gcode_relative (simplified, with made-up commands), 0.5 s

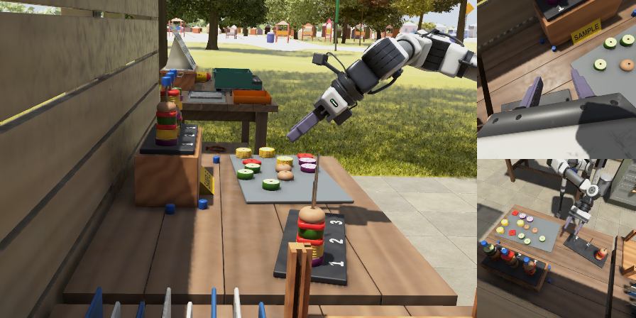R 889 -131 190, 59 -40 -70, -56 -83 0, 56. Base. Camera 1359 780 403, -34 -90 -26, -94 34 3

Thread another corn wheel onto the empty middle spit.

G91 G1 X-41.1 Y-132.9 Z-32.0 A0.0 B0.2 C-3.1 S56.1
